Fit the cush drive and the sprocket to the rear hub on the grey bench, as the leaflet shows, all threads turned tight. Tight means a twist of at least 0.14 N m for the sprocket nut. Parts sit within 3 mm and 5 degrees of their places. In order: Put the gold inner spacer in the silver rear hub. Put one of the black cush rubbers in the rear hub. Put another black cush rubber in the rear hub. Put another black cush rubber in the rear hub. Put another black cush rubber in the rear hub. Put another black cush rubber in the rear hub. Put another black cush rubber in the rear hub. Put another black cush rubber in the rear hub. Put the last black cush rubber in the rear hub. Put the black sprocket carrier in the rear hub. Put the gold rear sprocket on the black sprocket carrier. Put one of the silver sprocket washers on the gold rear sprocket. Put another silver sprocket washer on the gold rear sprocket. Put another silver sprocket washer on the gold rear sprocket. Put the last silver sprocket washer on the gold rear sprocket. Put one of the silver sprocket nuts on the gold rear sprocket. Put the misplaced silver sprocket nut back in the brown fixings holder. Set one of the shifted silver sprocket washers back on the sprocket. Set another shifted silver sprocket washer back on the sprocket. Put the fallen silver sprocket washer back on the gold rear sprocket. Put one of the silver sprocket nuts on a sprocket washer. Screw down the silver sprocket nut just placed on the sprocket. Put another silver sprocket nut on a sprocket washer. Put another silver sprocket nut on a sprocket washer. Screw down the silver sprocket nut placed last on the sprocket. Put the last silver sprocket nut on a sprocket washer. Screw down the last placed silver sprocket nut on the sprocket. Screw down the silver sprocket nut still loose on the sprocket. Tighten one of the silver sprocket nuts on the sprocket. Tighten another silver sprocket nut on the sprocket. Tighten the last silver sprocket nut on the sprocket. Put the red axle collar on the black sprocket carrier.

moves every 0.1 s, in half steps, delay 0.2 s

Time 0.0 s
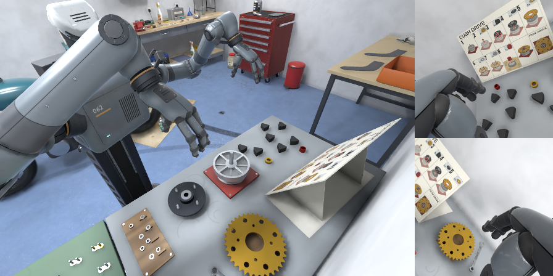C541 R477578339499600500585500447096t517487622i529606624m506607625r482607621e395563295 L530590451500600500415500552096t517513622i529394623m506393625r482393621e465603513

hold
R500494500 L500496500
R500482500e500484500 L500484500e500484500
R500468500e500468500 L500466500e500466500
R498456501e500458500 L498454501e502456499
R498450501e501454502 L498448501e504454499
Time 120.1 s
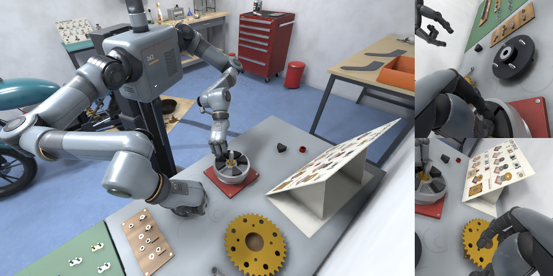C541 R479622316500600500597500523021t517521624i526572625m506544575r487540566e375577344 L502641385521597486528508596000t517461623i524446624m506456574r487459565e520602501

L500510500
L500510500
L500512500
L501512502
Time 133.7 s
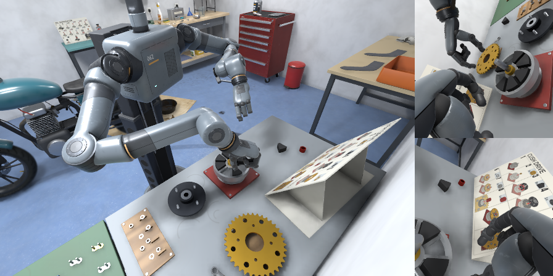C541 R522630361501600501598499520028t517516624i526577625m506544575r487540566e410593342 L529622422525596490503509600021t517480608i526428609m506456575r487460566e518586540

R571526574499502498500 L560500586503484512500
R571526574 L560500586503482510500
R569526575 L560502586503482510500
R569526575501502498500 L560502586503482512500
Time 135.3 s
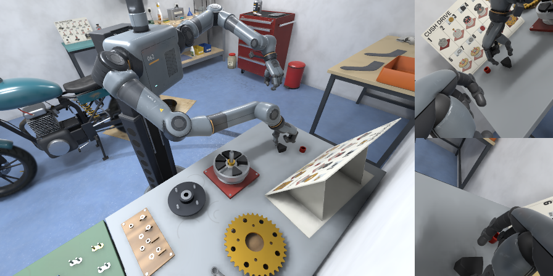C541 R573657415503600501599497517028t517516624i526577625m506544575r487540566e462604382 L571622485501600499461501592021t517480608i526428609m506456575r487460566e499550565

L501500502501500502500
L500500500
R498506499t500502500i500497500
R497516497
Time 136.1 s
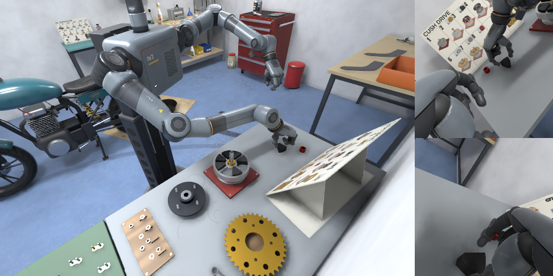C541 R572660415503600502599497517025t517518624i526574625m506544575r487540566e462605382 L570622485500600500461500592021t517480608i526428609m506456575r487460566e499550565

hold
hold
hold
Rt500505500i499493500
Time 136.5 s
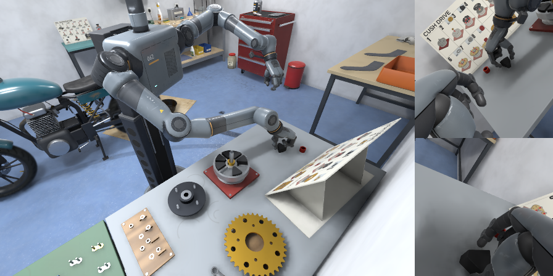C541 R572662415503600502599497517025t517518624i526574625m506544575r487540566e462606383 L571622485500600500461500592021t517480608i526428609m506456575r487460566e499550565

hold
R500500500i499493500
Rt500505500i499493500
Rt500504500i499493500
Rt500505500
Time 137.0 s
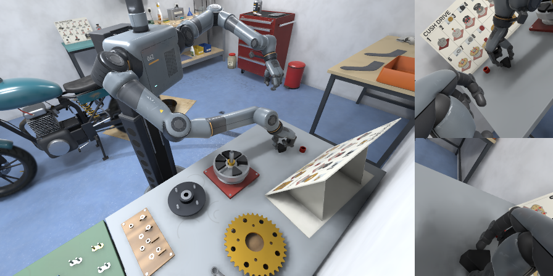C541 R572662415503600502599497517017t517522624i525568625m506544575r487540566e462606383 L571622485500600500461500592021t517480608i526428609m506456575r487460566e499550565

Rt500503499i499495498
Rt501507498i499492497m500500497r500500498
Rr500500497
Rt501509499i499491498m500500497
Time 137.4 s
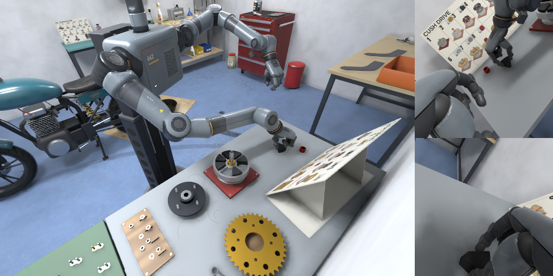C541 R572662415503600502599497517014t516524624i525564626m506544575r487540566e462605383 L571622485500600500461500592021t517480608i526428609m506456575r487460566e499550565

Rt501509499m500500497r500500497
Rm500500497r500500497
hold
R498488499m500500497r500500497
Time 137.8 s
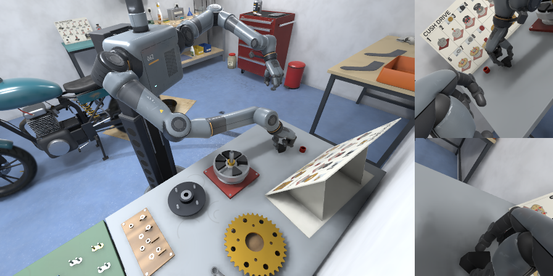C541 R572662415503600502599497517013t516524624i525563625m506544571r487540563e462606383 L571622485500600500461500592021t517480608i526428609m506456575r487460566e499550565

R497468497
R486450487499494498500e490490463
R467438476499486498500t502508498m500500498r500501499e476490440
R448438460500482500500
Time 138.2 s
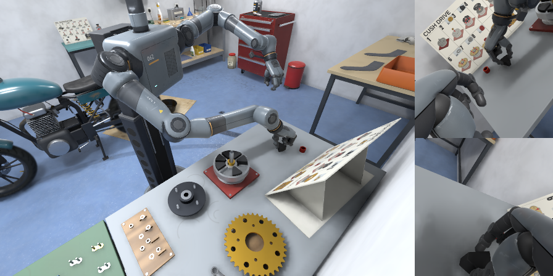C541 R572658414503600502598497517013t516525624i525563626m506544567r487540559e461605379 L571622485500600500461500592021t517480608i526428609m506456575r487460566e499550565

R437446450501478502500
R432450446501474502500
R430454446501472502500
R430454446501472502500
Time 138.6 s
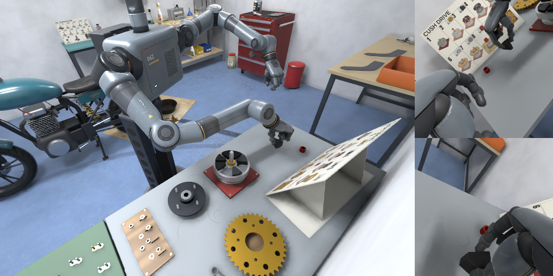C541 R562646407504600502596496529013t516524624i525563626m506544566r487541559e453603367 L570622485500600500461500592021t517480608i526428609m506456575r487460566e499550565

R430452446501472502500
R429452444501472502500
R429454444501474502500
R432452446502474501500
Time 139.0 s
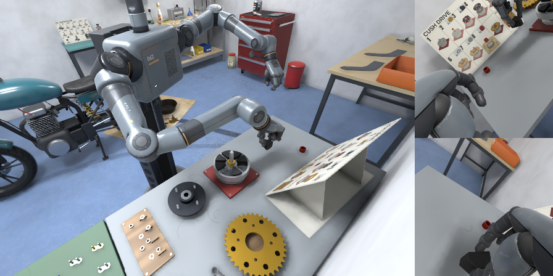C541 R547636395503600502588496548013t516524623i525563626m506544566r487541559e441599353 L571622485500600500461500592021t517480608i526428609m506456575r487460566e499550565

R430452446502472501500
R432466446501472502500
R434492447501474502500
R450526459501480502500
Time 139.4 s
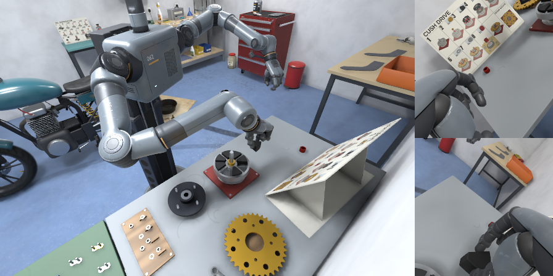C541 R532626383503600503576496564013t516524623i525563626m506544566r487541559e428593344 L570622485500600500461500592021t517480608i526428609m506456575r487460566e499550565

R475560478
R494570493
R500562500
R500540500
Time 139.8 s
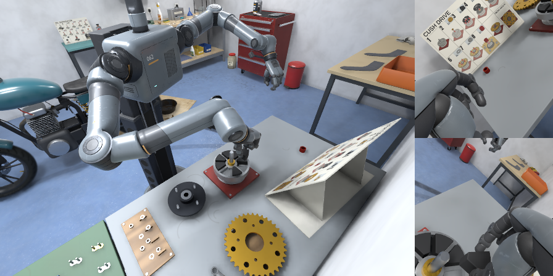C541 R521631374502600503567496574013t516524623i525563626m506544566r487541559e419592342 L570622485500600500461500592021t517480608i526428609m506456575r487460566e499550565

hold
R498502501t503508499r500501499
hold
hold
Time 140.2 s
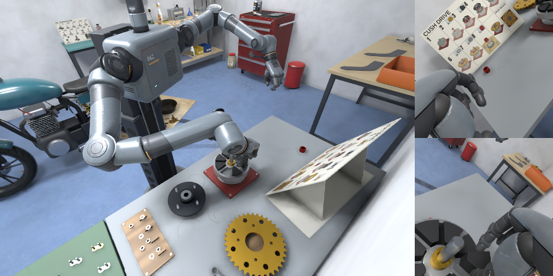C541 R521640374502600504567496574013t516524623i525563626m506544566r487541559e419595343 L571622485500600500461500592021t517480608i526428609m506456575r487460566e499550565

R502506501
R502514499
R500516500
R500514500
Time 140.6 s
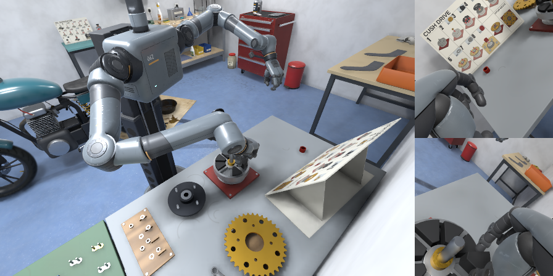C541 R522641375502600504567496574013t517524624i525563626m506544566r487542558e419596344 L571622485500600500461500592021t517480608i526428609m506456575r487460566e499550565

R500512500
R500510500
hold
hold
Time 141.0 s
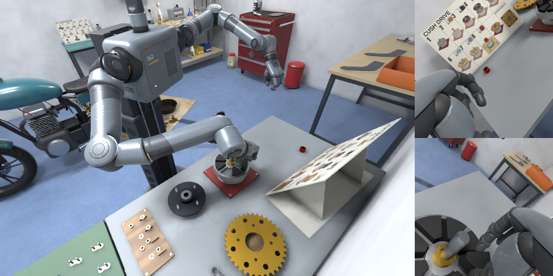C541 R522644375501600504567496574013t517524624i525563626m506544566r487542558e419597344 L570622485500600500461500592021t517480608i526428609m506456575r487460566e499550565

hold
R498500499502500499500t501504499i500496499
Rt500499500i500499500
R500500500i500501500
Rt500498500i500501500
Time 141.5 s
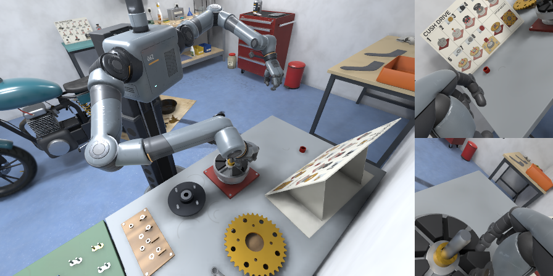C541 R522644375502600504567496574013t517524624i525563626m506544566r487542558e419597344 L571622485500600500461500592021t517480608i526428609m506456575r487460566e499550565

Rt500497500i500502500
Rt500496500i500502500
Rt500494500i501507499m500500503r500499503
Rm500500506r500499505
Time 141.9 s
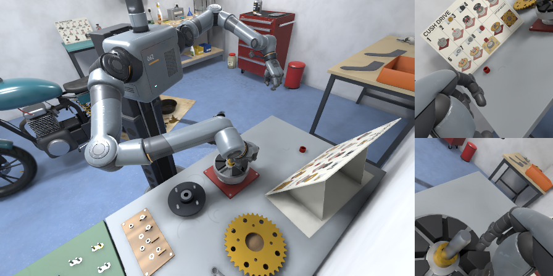C541 R522644375502600504567496574015t517523624i525565626m506544566r487542558e419597344 L571622485500600500461500592021t517480608i526428609m506456575r487460566e499550565

Ri500504499m500500506r500498506
Rt499495500i500500499m500500506r500499505
Rt499495500i500498500r500499504
Rt499494500i500499500
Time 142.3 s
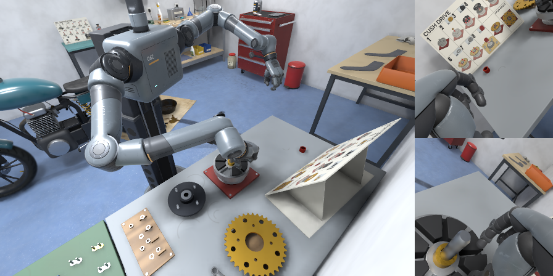C541 R522644375502600504567496574020t517522623i526571625m506544571r487541562e419597344 L571622485500600500461500592021t517480608i526428609m506456575r487460566e499550565

Rm500500501
Rt499494501r500500501
hold
R499498496500498500500t499494501
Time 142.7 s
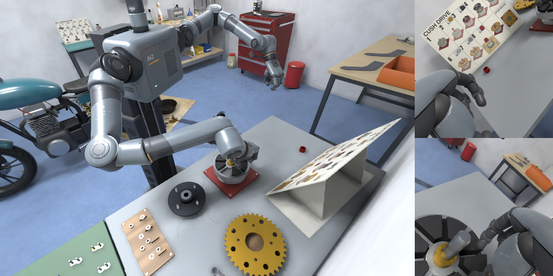C541 R522644375502600504567496574020t517521623i526570625m506544574r487540566e419597344 L571622485500600500461500592021t517480608i526428609m506456575r487460566e499550565

R499490496498494501500
R501486496498492499500e507486494
R505488495499490498500t500502500
R505494495500492500500t500506500
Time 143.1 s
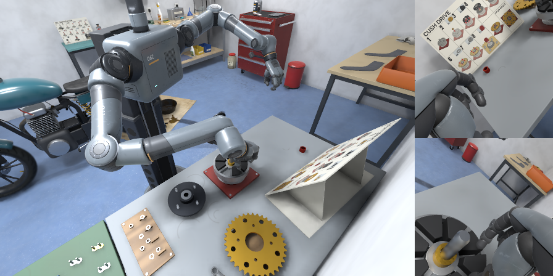C541 R522644374502600504565496576023t517517624i526570625m506544574r487540567e419597344 L571622485500600500461500592021t517480608i526428609m506456575r487460566e499550565

Rt500507500
hold
hold
hold
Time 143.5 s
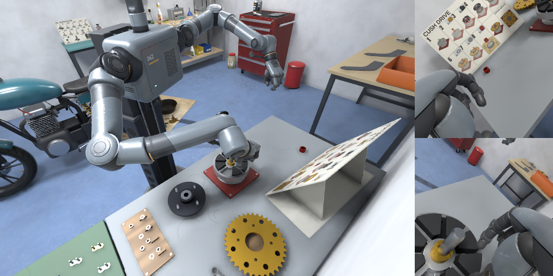C541 R522642374502600504561496579020t516521624i526570625m506544574r487540567e421595344 L571622485500600500461500592021t517480608i526428609m506456575r487460566e499550565

Rt500506500i499496500
hold
Ri499496500
Rt500505500i499495500
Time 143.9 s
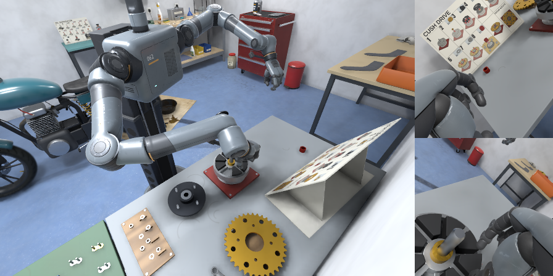C541 R522642374502600504561496579015t516525624i525568625m506544574r487540567e421595344 L570622485500600500461500592021t517480608i526428609m506456575r487460566e499550565

Rt500505500
Rt500505500i499495500
Rt500505500i499495500
Rt500505500i499495500
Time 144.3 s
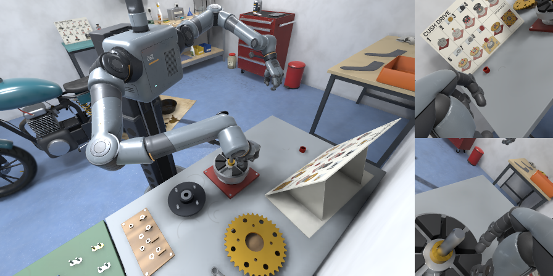C541 R522642374502600504561496579005t517532624i525562625m506544574r487540567e421595344 L570622485500600500461500592021t517480608i526428609m506456575r487460566e499550565

Ri499495500
Rt501505499i500496499r500500499
Rt500501500i500498500r500501500
hold
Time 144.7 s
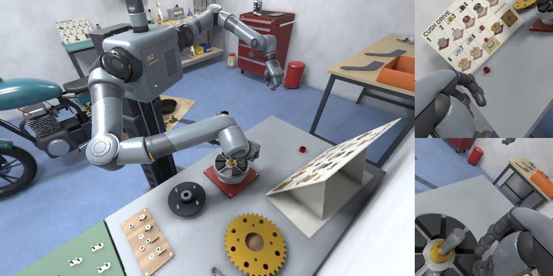C541 R522642374502600504561496579000t517537624i524556625m506544574r487540567e421595344 L571622485500600500461500592021t517480608i526428609m506456575r487460566e499550565

Rr500500501
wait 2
R500502500
R500506500
R500510500
R500510500
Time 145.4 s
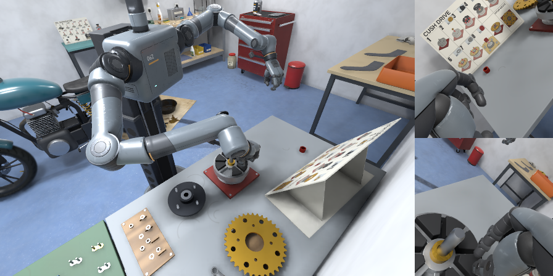C541 R522643374502600504561496579000t517536624i524556625m506544574r487540567e421595344 L570622485500600500461500592021t517480608i526428609m506456575r487460566e499550565

R500510500
R498514499
R498516499
R500500500
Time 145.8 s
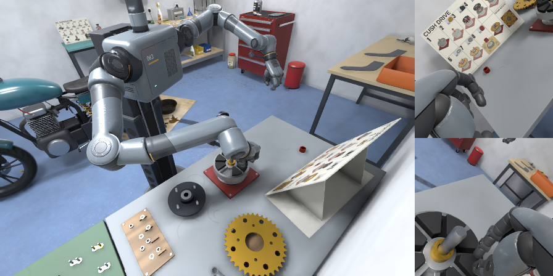C541 R523643374502600504561496579000t517536624i524554625m506544574r487540567e421596344 L570622485500600500461500592021t517480608i526428609m506456575r487460566e499550565

Ri500503501
hold
Ri500501500
hold
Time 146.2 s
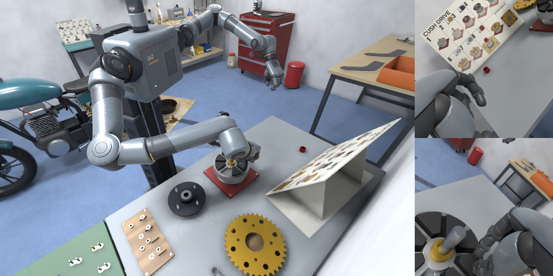C541 R523643374502600504561496579000t517536624i524555625m506544574r487540567e421596344 L571622485500600500461500592021t517480608i526428609m506456575r487460566e499550565

Ri500501500
R498498499t500496499i500506500
R498486499t500491499i501513500
R498480501t500486500i501517500
R500486500t500485500i501514500
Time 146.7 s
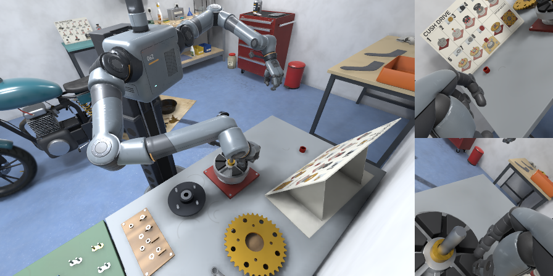C541 R523643374502600504561496579000t517536624i524557625m506544574r487540567e421595344 L571622485500600500461500592021t517480608i526428609m506456575r487460566e499550565

hold
hold
hold
R501504502500502500500
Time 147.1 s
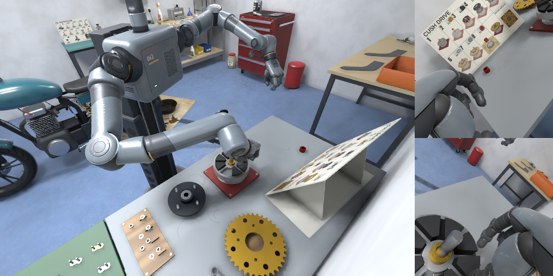C541 R522641374502600503561496579021t517521623i526574625m506544574r487540567e421595343 L570622485500600500461500592021t517480608i526428609m506456575r487460566e499550565

R501508504
R501508502498502501500
hold
hold
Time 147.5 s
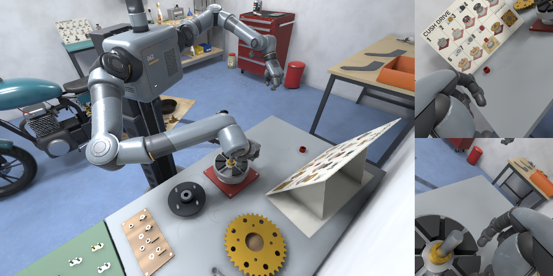C541 R523642374502600503562496578024t517519623i526574625m506544574r487540567e421595344 L570622485500600500461500592021t517480608i526428609m506456575r487460566e499550565

hold
Rt500505500i499496500
hold
hold
Rt500504500i499496500
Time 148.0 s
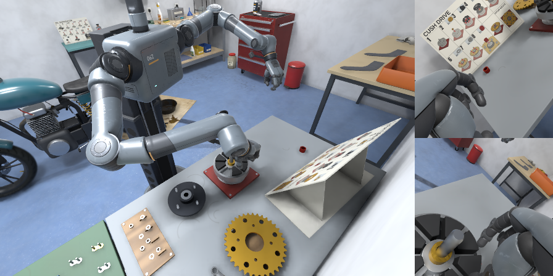C541 R523642374502600503563497578020t517522623i526572625m506544574r487540567e421595344 L570622485500600500461500592021t517480608i526428609m506456575r487460566e499550565

Rt500503500i500496500
Rt500503500i500496500
Rt500503500i500496500
Rt500504500i500496500
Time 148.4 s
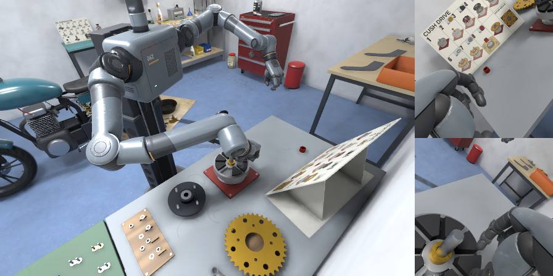C541 R523642374502600503563497578014t517525623i525568625m506544574r487540567e421595344 L571622485500600500461500592021t517480608i526428609m506456575r487460566e499550565

Ri500496500
Rt500504500i500496500
Rt500504500i500496500
Rt500504500i500496500
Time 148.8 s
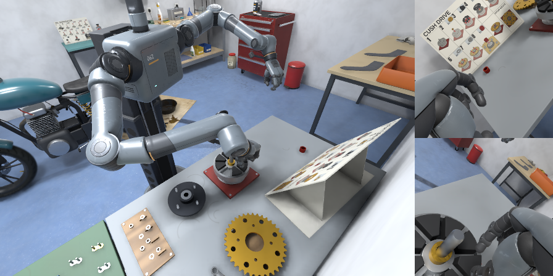C541 R523642374502600503563497578008t517529623i525563625m506544574r487540567e421595344 L570622485500600500461500592021t517480608i526428609m506456575r487460566e499550565

Rt500504500i500496500
Rt500504500i500495500
Rt500504500
Rt500503499i500497499r500500499
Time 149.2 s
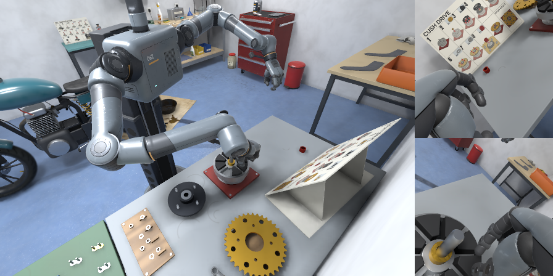C541 R523642374502600503563497578001t517533623i525559625m506544574r487540567e421595344 L570622485500600500461500592021t517480608i526428609m506456575r487460566e499550565

Rt500501500i500499500
Rt500501499i500498499
Rt500505499i499494498m500500498r500500498
Rt500500501i500501500m500500501r500500501
Rt500501500i500499500m500500501r500500501
Rt501503499i500497499m500500498r500500498
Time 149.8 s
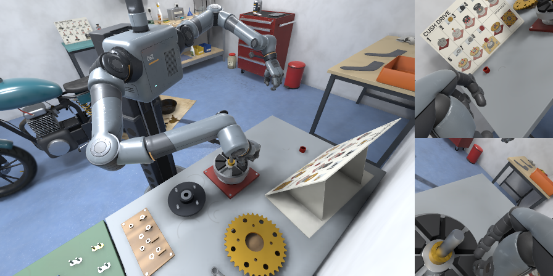C541 R523642374502600503563497578000t517538623i524553624m506544574r487540566e421595344 L570622485500600500461500592021t517480608i526428609m506456575r487460566e499550565

Rt500499500i500502501m500500501r500500501
R500502500r500500501
R500506500m500500502r500500502
R500508500
R500510500
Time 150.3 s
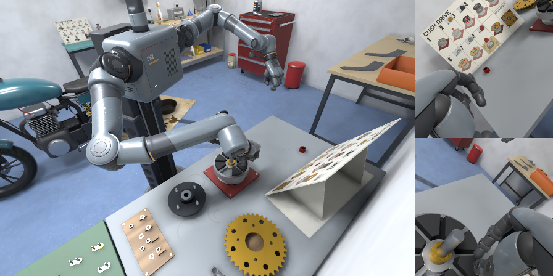C541 R523642374502600503563497578000t517538623i524555625m506544575r487540567e421595344 L570622485500600500461500592021t517480608i526428609m506456575r487460566e499550565

R500510500
R498512501
R498514501
R500500500500500500500
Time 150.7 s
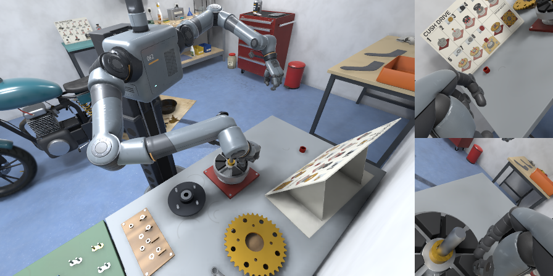C541 R523643374502600503563497578000t517537623i524554624m506544575r487540567e421596344 L570622485500600500461500592021t517480608i526428609m506456575r487460566e499550565

R501492498500500500500
hold
hold
hold
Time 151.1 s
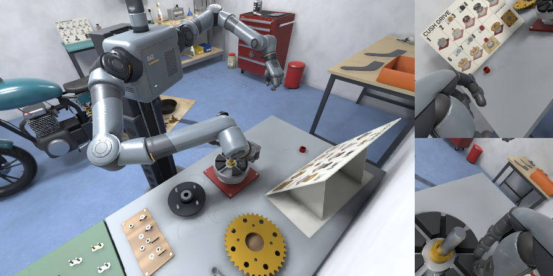C541 R523644374502600503563497578000t517537623i524556625m506544575r487540567e421596344 L571622485500600500461500592021t517480608i526428609m506456575r487460566e499550565

hold
R500488500t500497500i500503500
R500478500t500492500i501508500
R498482501t500486500i501513500
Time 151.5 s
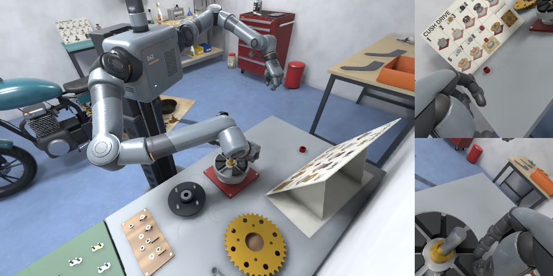C541 R523643374502600503563497578000t517537623i524556625m506544575r487540567e421596344 L570622485500600500461500592021t517480608i526428609m506456575r487460566e499550565

R498494501t500484500i501516500
hold
hold
hold
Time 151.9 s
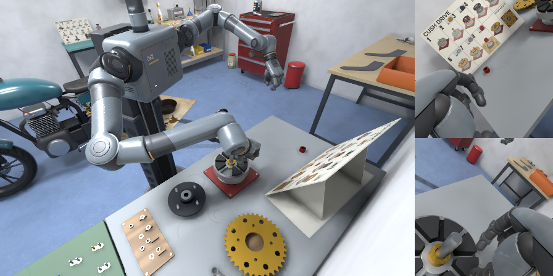C541 R523641374502600503563497578018t517523623i526570625m506544575r487540567e421595343 L570622485500600500461500592021t517480608i526428609m506456575r487460566e499550565

R500480500
R500460500
R500446500
R500444500
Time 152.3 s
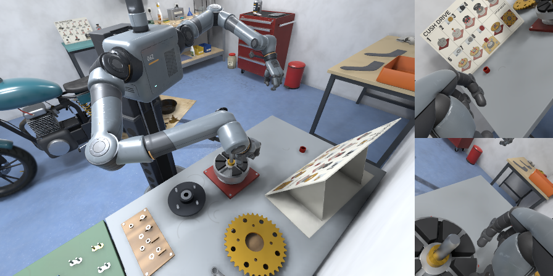C541 R523638374502600503563497578024t517519623i526574625m506544575r487540567e421594343 L571622485500600500461500592021t517480608i526428609m506456575r487460566e499550565

R500452500
R500466500
R500484500
R500494500
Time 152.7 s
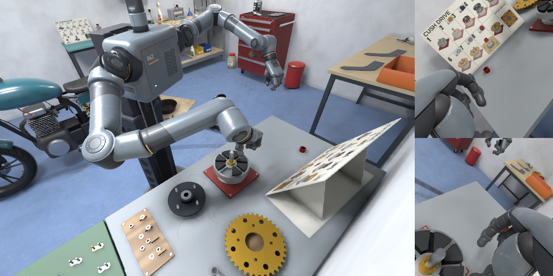C541 R523627374502600503563497578024t517519623i526574625m506544575r487540567e422590341 L570622485500600500461500592021t517480608i526428609m506456575r487460566e499550565

hold
hold
B498500495
B491500481
B482501462
